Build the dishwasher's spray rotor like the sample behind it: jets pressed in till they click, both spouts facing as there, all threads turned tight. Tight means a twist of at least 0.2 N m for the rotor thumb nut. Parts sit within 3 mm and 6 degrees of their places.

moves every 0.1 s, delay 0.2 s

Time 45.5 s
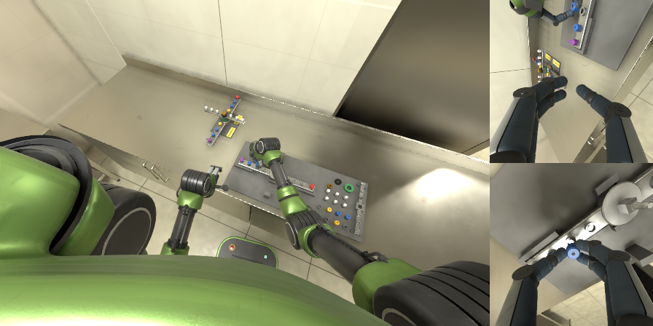C562 R518712366504600495558493419012t500485645i512515646m488514646e547646272 L470682337519564574484577438013t500516645i512486646m488486646e441647224

R500510499t500522489i500482493m500481492
R500510499t500522489i500482493
R501510499
R501512499
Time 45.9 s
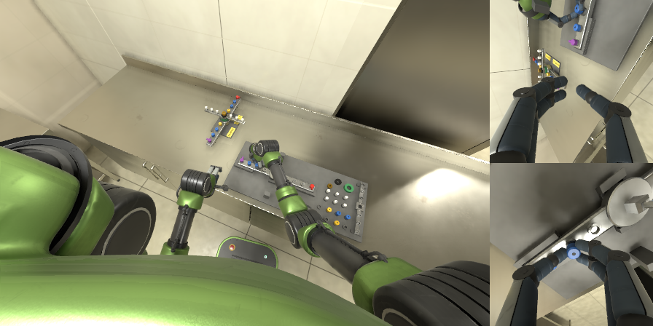C562 R517716366504600494558493419010t500487644i512514646m488514646e547646272 L470682337519564574484577438013t500516645i512486646m488486646e441647224

R501512499
R501514498
R501514498
R501514498
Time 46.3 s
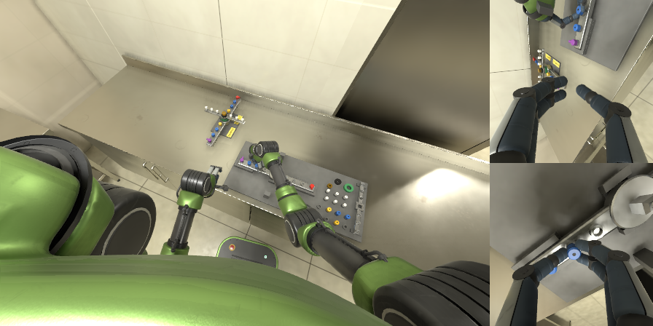C561 R517718368504600495558494419009t500488643i512514646m488514646e547645274 L470682337519564574484577438013t500516645i512486646m488486646e441647224

R501512498
R501506498
R501499498t500515493i500486495m500486495
R501497498t500505498i500495499m500495499
R501496498t500499500i500501500m500501500
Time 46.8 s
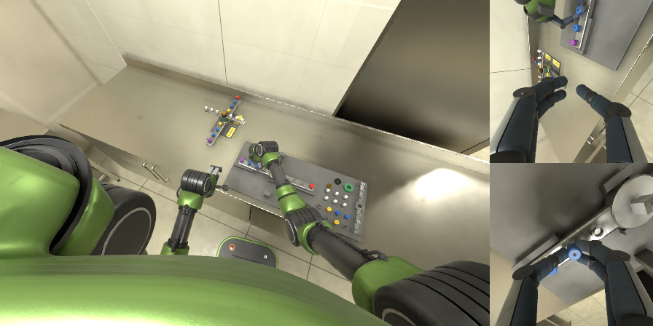C561 R517719368504600495558494419009t500488643i512515646m488514645e547645275 L470682337519564574484577438013t500516645i512486646m488486646e441647225

Rt500498500i500502500m500502500
Rt500498500i500503500m500503500
hold
hold
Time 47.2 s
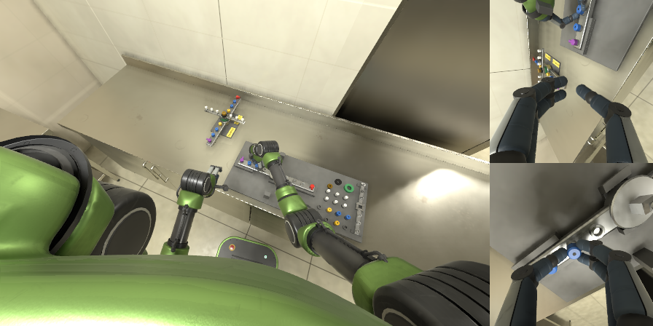C562 R517718366504600494558493419013t500485644i512517646m488516646e547646273 L470682337519564574484576437013t500516645i512486646m488486646e441647223

Rt500500499
hold
hold
hold
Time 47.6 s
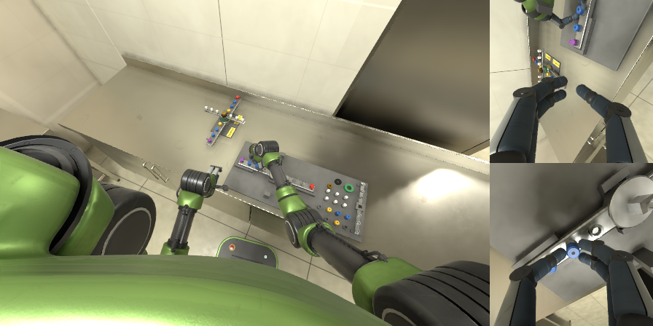C562 R517717367504600495558493419017t500484643i512518646m488518646e547646273 L470682337519564574484577438013t500516645i512486646m488486646e441647224

R504489496
R510479492500501500500
R524472484500503500500
R538472475500504500500t500500501
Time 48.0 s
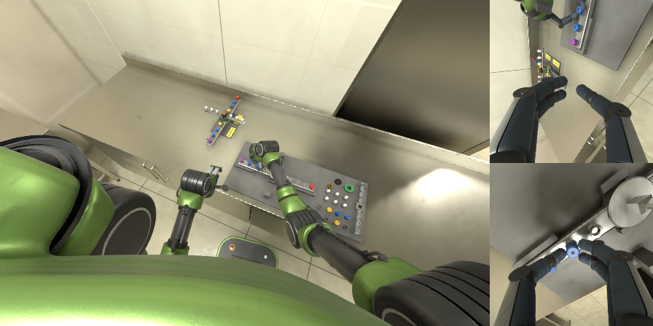C562 R517717366504600495558493419017t500484643i512519646m488518646e547646272 L470682336519564574484577438013t500516645i512486646m488486646e441647223

R553476464499506500500t500497502i500501500m500501500
R564481457499508500500t500496502m500502500
R571489453499509499500
R574497451500509499500t500497501i500501500
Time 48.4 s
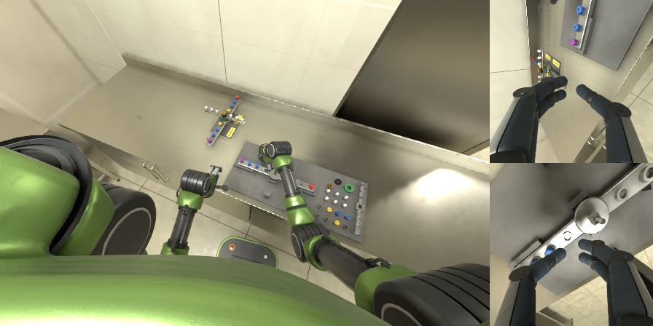C562 R531707358503600495554494416019t500482644i512519647m488518646e552650263 L470682336519564574484577438013t500516645i512486646m488486646e441647223

R575504450500509499500
R575509450500509500500
R575511450499509499500
R575512451499509499500
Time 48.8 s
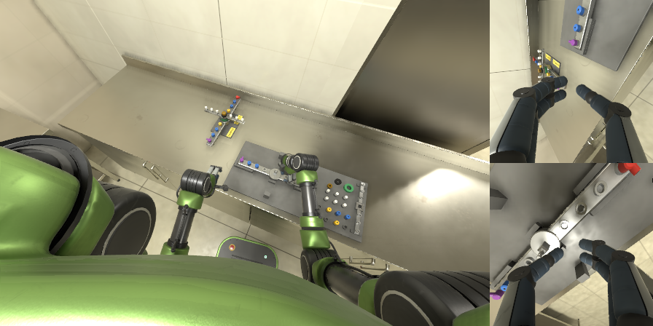C562 R555706342503600495545494411023t500479645i512520647m488520646e557654246 L470682337519564574484577438013t500516645i512486646m488486646e441647224

R575513451499509499500
R574513452500509499500
R569515454500509499500
R563516458500508499500
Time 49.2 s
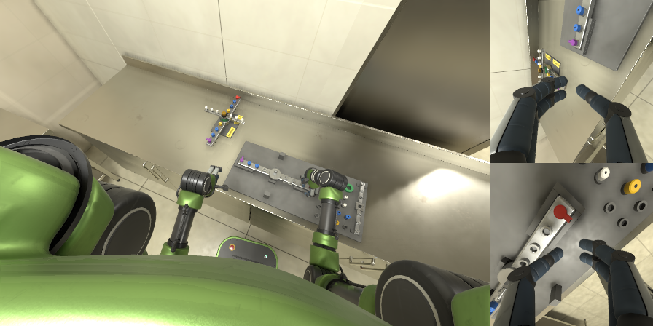C562 R580710326502600494536493407024t500479645i512520647m488520646e557655233 L470682337519564574484577438013t500516645i512486646m488486646e441647224

R554516464499507499500
R545515470499505499500
R532514478499504499500
R521513486
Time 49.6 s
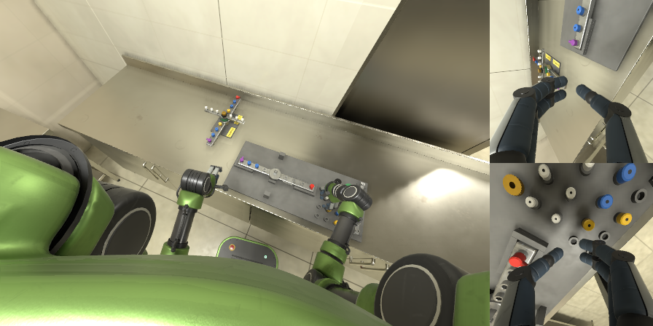C562 R600715313502600494527494404024t500479645i512520647m488520646e554655229 L470682337519564574484577438013t500516645i512486646m488486646e441647224

R511510492
hold
hold
hold
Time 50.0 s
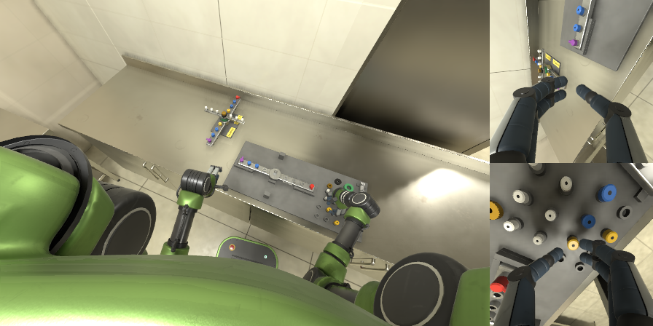C562 R607719308502600493525493403024t500479645i512520647m488520646e554655230 L470682337519564574484577438013t500516645i512486646m488486646e441647224

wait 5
R499500500
hold
hold
hold
R500504499
R500509498501501501500
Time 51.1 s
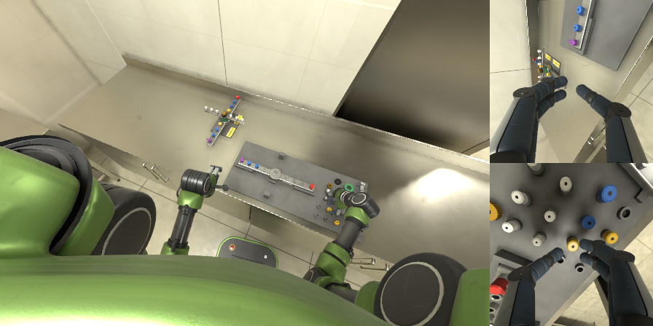C562 R607720308502600493525493403024t500479645i512520647m488520646e554655230 L470682337519564574484577438013t500516645i512486646m488486646e441647224

R501513498
R501513498t500504500i500496500m500497500
R500511499t500505500i500495500m500496500
R500507499t500505500i500495500m500496500
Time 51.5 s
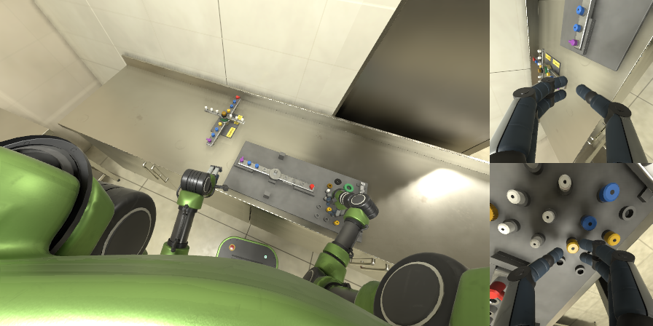C562 R607721308502600493524493403024t500479645i512520647m488520646e554655230 L470682337519564574484577438013t500516645i512486646m488486646e441647224

R499504500t500501500i500499500m500500501
Rt500505498i500496499m500497499
Rt500509496i500493497m500493497
R500498499t500508497i500494498m500494498
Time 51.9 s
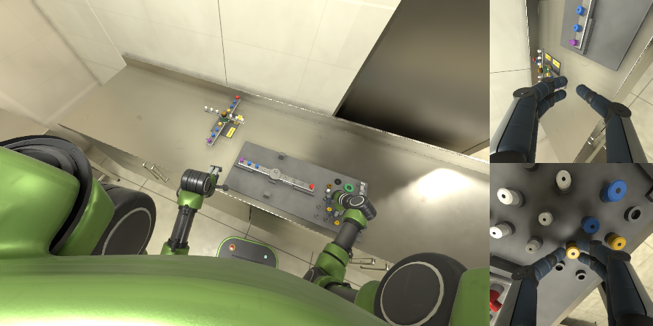C562 R607725308501600494524494403015t500484645i512516647m488517647e554655231 L470682337519564574484577438013t500516645i512486646m488486646e441647224

R500492499t500506498i500494498
R499484500t500506498m500495499
R494478503500499500500i500494498m500494498
R486476508500498500500t500507498
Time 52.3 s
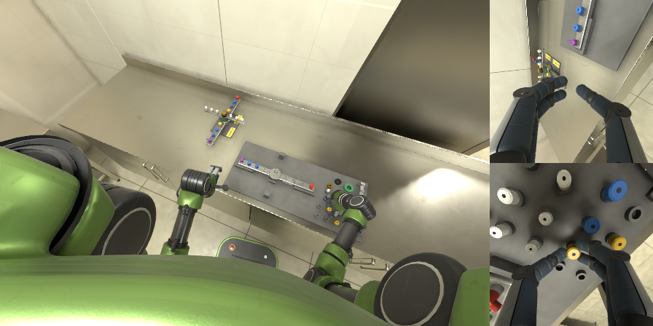C562 R607725308501600494524494403012t500486644i512515646m488515646e554655230 L470682337519564574484577438013t500516645i512486646m488486646e441647224

R472477517500496500500
R459479527500494500500
R445479537500492500500
R436479543500491500500
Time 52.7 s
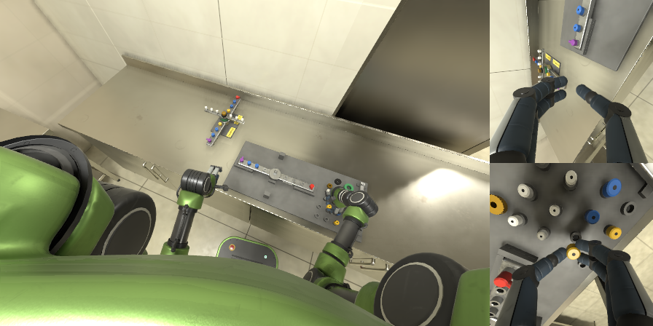C562 R603717311502600494526494404012t500486645i512515646m488515646e554655230 L470682337519564574484577438013t500516645i512486646m488486646e441647224

R429481547500490500500
R427483549500490501500t500508497i500493498m500494498
R425484550500490501500
R425484550501490501500
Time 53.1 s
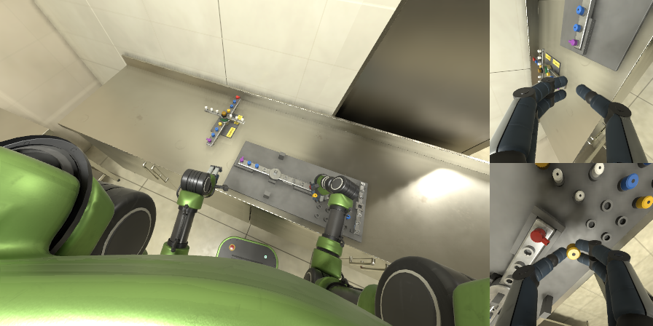C562 R587712322503600493534493406012t500486645i512515646m488515646e556655231 L470682337519564574484577438013t500516645i512486646m488486646e441647224

R425485550501490501500
R426486550501489501500t500507498
R429490547500490501500
R434496544500490501500
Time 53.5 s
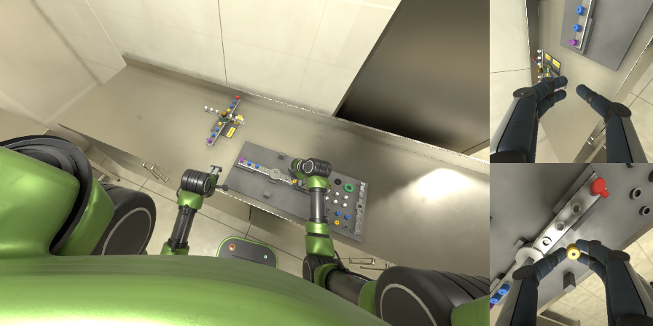C562 R560706341504600494546493411012t500486645i512514646m488515646e558655243 L470682337519564574484577438013t500516645i512486646m488486646e441647224

R444506537500492501500t500506498i500494498m500495499
R455515530501494501500i500495498
R468519520501496501500t500505498m500496499
R478518514501497501500
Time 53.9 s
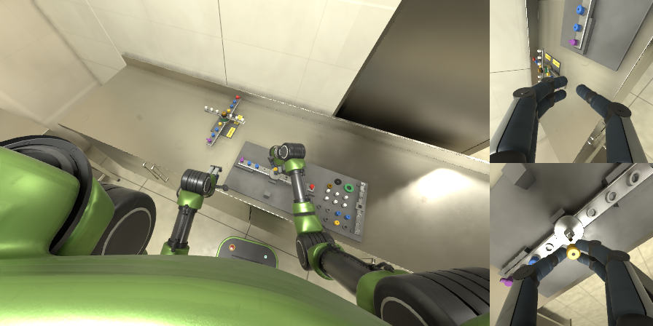C562 R538704356504600494555492417012t500486645i512514646m488515646e555651259 L470682337519564574484576438013t500516645i512486646m488486646e441647224

R488512507t500504499i500496499
hold
hold
Rt500504498m500497499
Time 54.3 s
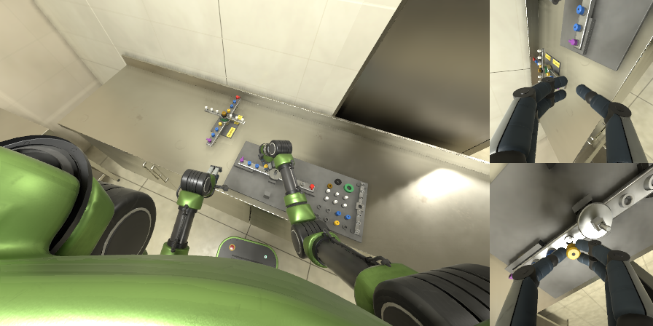C562 R529710361504600494559493419012t500485645i512514646m488515646e552649266 L470682336519564574484577438013t500516645i512486646m488486646e441647223

hold
Ri500497499
Ri500496499
Rt500505498i500495498m500496498
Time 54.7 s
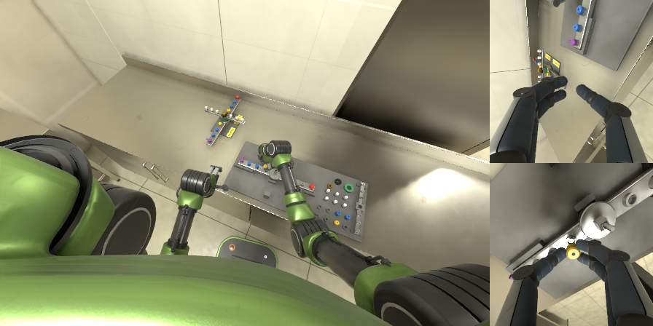C562 R528711362504600494559493420013t500485645i512515646m488515646e552649266 L470682337519564574484577438013t500516645i512486646m488486646e441647224

Rt500506498
Ri500494498m500495498
Rt500507498
Ri500494498m500494499
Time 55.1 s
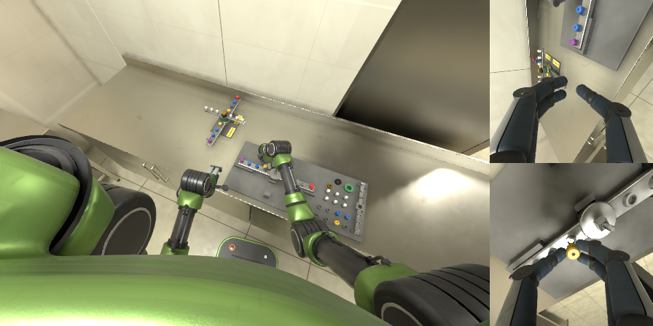C562 R528711362504600494559493420012t500485645i512514646m488515646e552649266 L470682337519564574484577438013t500516645i512486646m488486646e441647224

hold
hold
hold
Rt500505498i500495498m500496498
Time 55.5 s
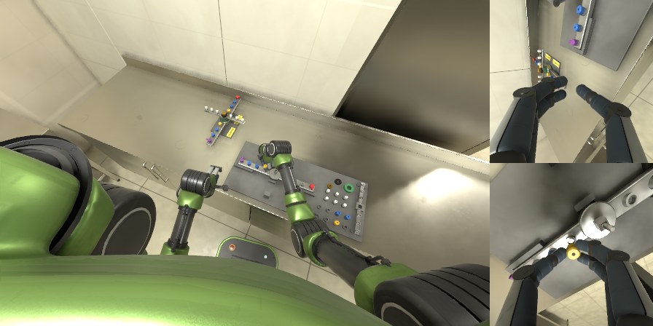C562 R528711362504600494559493420012t500486645i512514646m488515646e552649266 L470682337519564574484577438013t500516645i512486646m488486646e441647224

hold
Rt500504499i500496499m500497499
hold
R500503499m500496499
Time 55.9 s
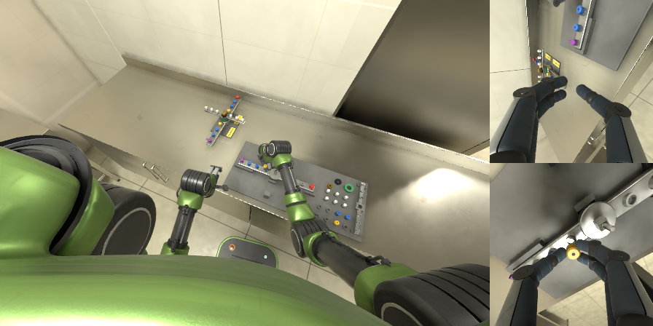C562 R528711362504600494559493420012t500485645i512514646m488515646e552649266 L470682337519564574484577438013t500516645i512486646m488486646e441647224

R500508499t500505498
R500511499499500501500m500497499
R500511500t500506498i500495498m500496498
R500510500t500513494i500489495m500490496
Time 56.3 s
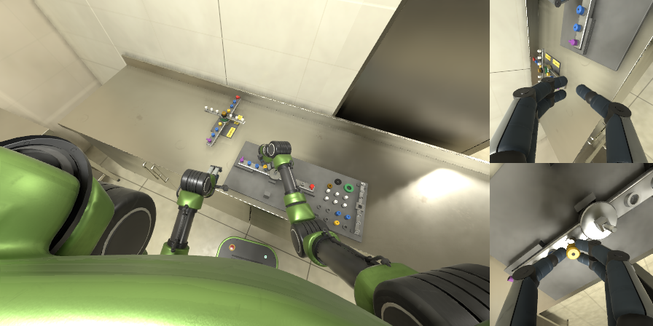C562 R528712362504600494559493420012t500485645i512514646m488515646e552649266 L470682337519564574484577438013t500516645i512486646m488486646e441647224

R500509500t500521490i500482492m500483493
R500510499t500522488i500481491m500482492
R501511499
R501512498t500521489m500482492
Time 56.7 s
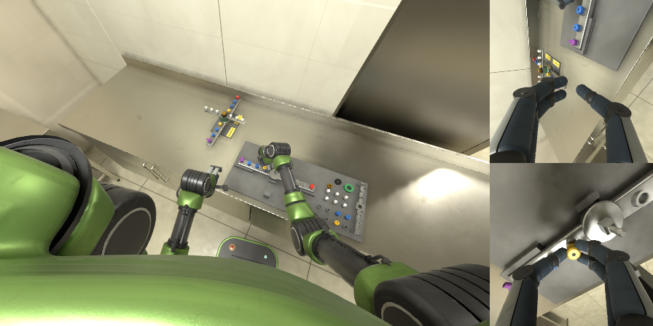C562 R528716362503600493559493420010t500487644i512514646m488515646e551648267 L470682337519564574484577438013t500516645i512486646m488486646e441647224

R500512498t500520490
R500513498
R501514498
R501513498
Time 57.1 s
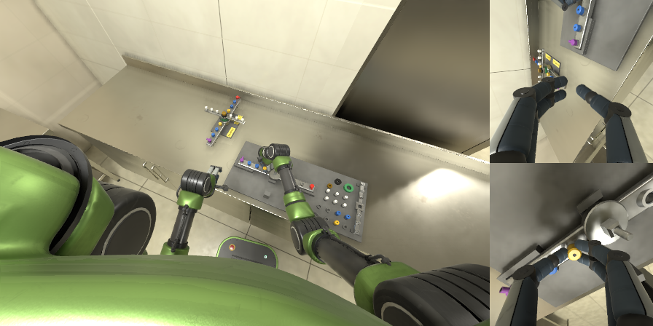C562 R528718363503600494559493420009t500488643i512514645m488515646e552648268 L470682337519564574484577438013t500516645i512486646m488486646e441647224

R501512498t500520490i500482493
R501506498
R501499497t500516493i500485495m500485495
R501497498t500506497i500494498m500494498
R501496498t500499500i500501500m500501500
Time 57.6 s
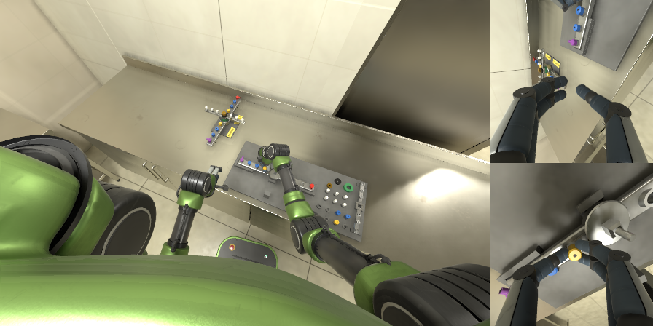C561 R528719364503600494559493419009t500489643i512514645m488515645e551648270 L470682337519564574484577438013t500516645i512486646m488486646e441647225

Rt500499500i500502500m500502500
Rt500498500i500502500m500502500
R500497498
Rt500500499
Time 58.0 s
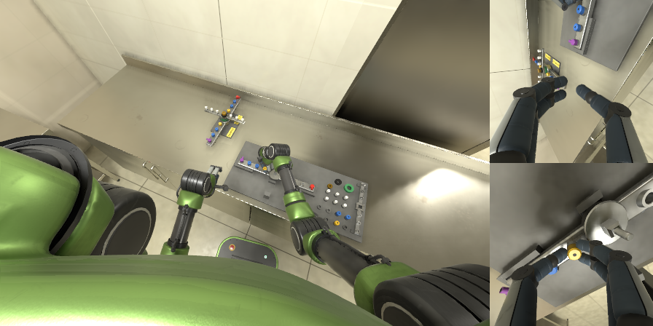C562 R528718362503600493559493420013t500486643i512516646m488517646e551648267 L470682337519564574484576437013t500516645i512486646m488486646e441647223

hold
Rm500499499
Rm500499500
Rt500501500m500499500
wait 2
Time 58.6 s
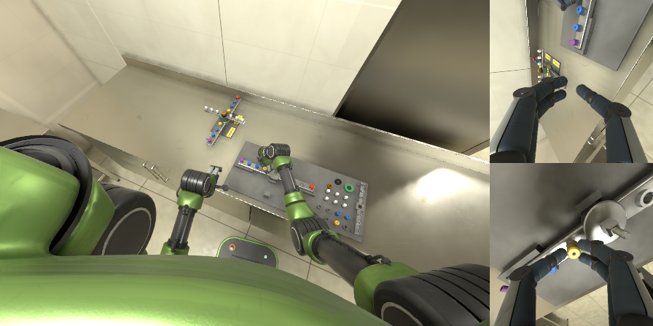C562 R528717362503600493559493420016t500485643i512517646m488518645e551648267 L470682337519564574484577438013t500516645i512486646m488486646e441647224

hold
R504488497
R509477493500501500500
R520466486501502500500t500502499
R532465477500504500500t500499500m500501500
R549474466500506500500t500496501i500501500
